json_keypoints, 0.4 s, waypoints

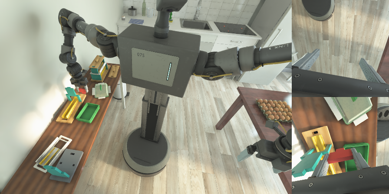R 55 -573 155, 0 0 -100, -22 98 0, 58. L 377 480 432, 0 0 -100, 0 100 0, 110. Base. Camera 668 116 936, -67 -18 -72, -31 95 5
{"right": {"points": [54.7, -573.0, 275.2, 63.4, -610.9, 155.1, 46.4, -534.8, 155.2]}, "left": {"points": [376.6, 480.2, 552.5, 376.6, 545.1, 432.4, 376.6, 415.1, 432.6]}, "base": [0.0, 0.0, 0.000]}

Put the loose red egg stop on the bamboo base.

{"right": {"points": [13.5, -665.6, 238.7, 21.5, -698.9, 118.7, 5.9, -632.6, 118.6]}, "left": {"points": [377.1, 479.9, 552.4, 377.2, 544.9, 432.3, 377.1, 414.9, 432.4]}}
